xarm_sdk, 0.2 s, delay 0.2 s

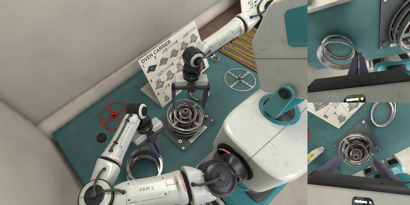R 350 50 152, -16 13 -98, -61 -79 -1, 121. L 275 286 88, -38 -2 -92, 4 -100 1, 5. Base. Camera 31 403 895, 49 -27 -83, -58 -81 -8
right.set_servo_cartesian([350.4, 50.0, 151.8, -179.7, 11.7, -37.8])
right.set_gripper_position(804)
left.set_servo_cartesian([274.7, 285.7, 87.8, 179.7, 22.7, 1.9])
left.set_gripper_position(31)
base.move(0.0, 0.0, 0.0)

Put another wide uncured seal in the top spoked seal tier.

right.set_servo_cartesian([353.1, -46.5, 154.6, -179.8, 11.4, -33.8])
left.set_servo_cartesian([279.0, 206.8, 144.1, 179.7, 22.9, -10.3])
left.set_gripper_position(1)
base.move(-0.2, 0.0, 0.0)
